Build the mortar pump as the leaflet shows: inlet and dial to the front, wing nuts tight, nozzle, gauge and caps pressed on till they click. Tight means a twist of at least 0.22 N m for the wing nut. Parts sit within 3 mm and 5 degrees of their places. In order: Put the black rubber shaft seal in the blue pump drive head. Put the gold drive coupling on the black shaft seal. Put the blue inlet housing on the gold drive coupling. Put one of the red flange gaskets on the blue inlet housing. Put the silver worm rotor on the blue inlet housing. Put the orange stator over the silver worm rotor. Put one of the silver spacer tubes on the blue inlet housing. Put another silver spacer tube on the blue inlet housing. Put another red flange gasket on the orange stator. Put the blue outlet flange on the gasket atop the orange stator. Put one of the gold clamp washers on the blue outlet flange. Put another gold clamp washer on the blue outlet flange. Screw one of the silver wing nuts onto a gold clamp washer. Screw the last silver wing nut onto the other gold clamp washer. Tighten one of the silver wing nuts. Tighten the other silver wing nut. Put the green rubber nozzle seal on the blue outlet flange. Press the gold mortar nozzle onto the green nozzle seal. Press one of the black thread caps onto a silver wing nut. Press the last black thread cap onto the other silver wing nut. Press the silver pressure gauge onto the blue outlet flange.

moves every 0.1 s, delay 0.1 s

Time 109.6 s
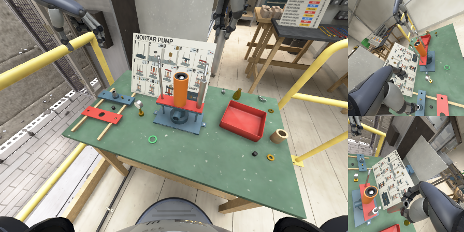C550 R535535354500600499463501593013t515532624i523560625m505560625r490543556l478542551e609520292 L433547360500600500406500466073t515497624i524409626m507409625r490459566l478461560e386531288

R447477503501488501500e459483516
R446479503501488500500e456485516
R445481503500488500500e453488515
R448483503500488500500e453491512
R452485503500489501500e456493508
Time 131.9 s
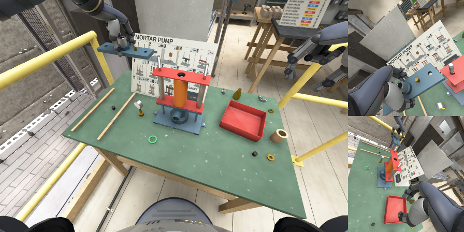C550 R576547313500600500444500583037t515521624i523573625m506573626r490540566l478539560e639545251 L460554370500600500469500405050t515486624i524421625m506420625r490458556l478458551e394524293

L548480481e526478507
L552491479e528482509
L554498479e530485510
L554500479e532486509
L551500480499500499500e533487508
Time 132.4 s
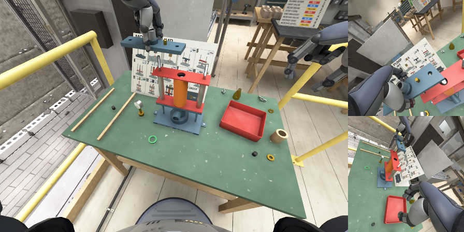C550 R576547313500600500444500583037t515521624i523573625m506573626r490540566l478539560e639545251 L489546359500600500469500405050t515486624i524421625m506420625r490458556l478458551e409513298

L546499481e532488507
L535499485e525491505
L522499490
L509499496
L502498499
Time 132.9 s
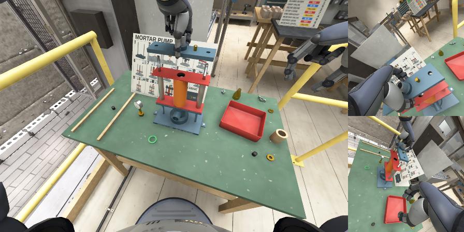C550 R576547313499600500444500583037t515521624i523573625m506573626r490540566l478539560e639545251 L509546351500600499469499405050t515486624i524421625m506420625r490458556l478458551e424508301

hold
hold
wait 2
L499507500501500501500
L500515499502499501500
L500514499
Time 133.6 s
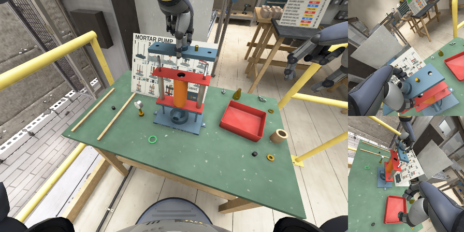C550 R576547313499600500444500583037t515521624i523573625m506573626r490540566l478539560e639545251 L509547351500600500469500405050t515486624i524421625m506420625r490458556l478458551e425508301

L500509500
L500507499
L500506499
L500503500
hold
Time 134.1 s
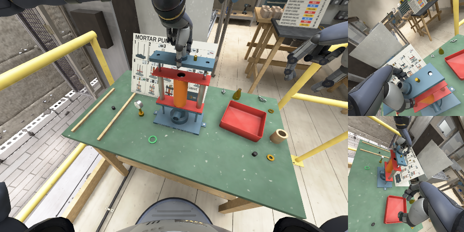C550 R576547313499600500444500583037t515521624i523573625m506573626r490540566l478539560e639545251 L509554351500600501470501405050t515486624i524421625m506420625r490458556l478458551e424510302

hold
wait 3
L499498498
hold
hold
hold
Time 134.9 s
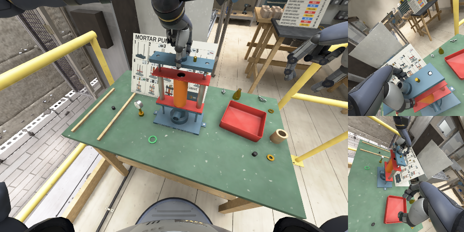C550 R576547313499600500444500583037t515521624i523573625m506573626r490540566l478539560e639545251 L509554351500600501470501405050t515486624i524421625m506420625r490458556l478458551e424510302

L500505500500500501500
L500511500
L501513500499500500500t504470493i498516498m500515497r500499499e500503502
L500512501e500503501
L500512500e500504502
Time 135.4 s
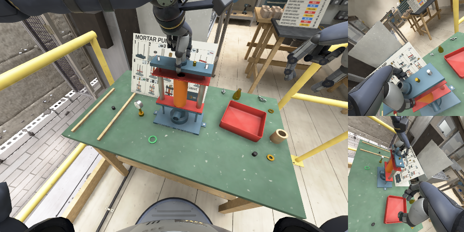C550 R576547313499600500444500583037t515521624i523573625m506573626r490540566l478539560e639545251 L509558351499600500470500405050t515486625i524421625m506420625r490458556l478458551e424512303

L500512500e499504503
L500510500e499503502
L500508500
L500504499
hold
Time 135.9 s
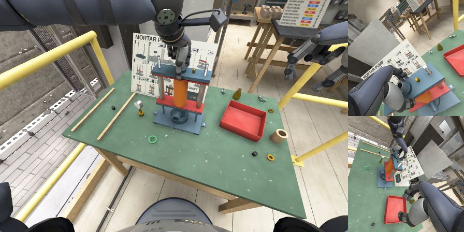C550 R576547313499600500444500583037t515521624i523573625m506573626r490540566l478539560e639545251 L509564351499600500469500405050t516486625i524421626m507421625r490457556l478458551e424514304

hold
hold
Rt500496501i500505502m500496498
Rt500487501i498516502m499483487
Rt500476500i495524500m499473469
Rt500473498i493525497m500477461
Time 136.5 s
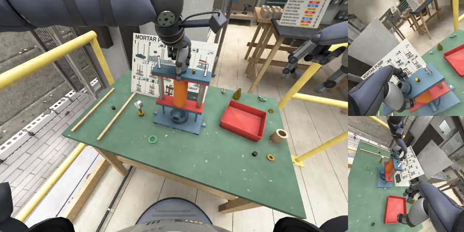C550 R576547313499600500444500583045t515512626i522585627m505560616r490540566l478539560e639545251 L509565351499600500469500405050t516486625i524421626m507421625r490457556l478458551e424514304

Rt500480497i494516496m501489468
Lt502470493
Rm501499493
Rm500501495
hold
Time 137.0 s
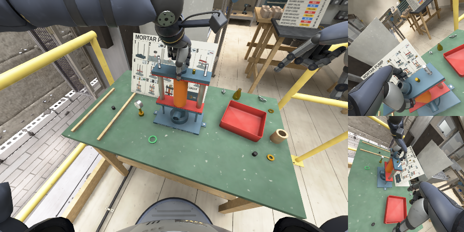C550 R576547313499600500444500583071t515488623i515605623m506542577r490540566l478539560e639545251 L509565351499600500469500405050t516486625i524421626m507421625r490457556l478458551e424514305

R501501501500501500500t500510502i500491502 L499501500t501477495i499512498m500511497
R506508506500506501500t501516501i500482498 L499500500t500492499i500504499m500504499
R513517512499511502500t500516497i500483495 Lt500501500i500499500m500499500
R521527519499516502500t500512492i500486486 L500499500t500502500i500498500m500498500
R527535525499521503500t501512485i501488486 L500497500t500503500i500497500m500497500
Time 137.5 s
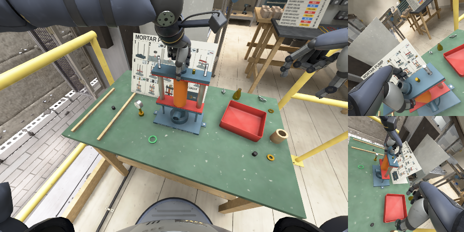C550 R580552317497600499454500589045t515505622i515586620m506544574r490540566l478539560e640547249 L509565351499600500469500405054t516488625i524419625m507419625r490457556l478458551e424514305

R530540528499524504500t501510486i501490490 L500488500t500504500i500496500m500496500
R532541530499525504500t501511491i501497496 L500477500t500509500i500492500m500492500r500502504l500501504
R532541530500525504500t500504496i500497499 L500468500t500507500i500494500m500494500l500501503
R532541529500525504500t500504499i500498500 L497465500500502500500t500504500r500502507l501502505e501488492
R532541529501525504500t500501499i500498499l501500499 L486474501500505500500l500500503
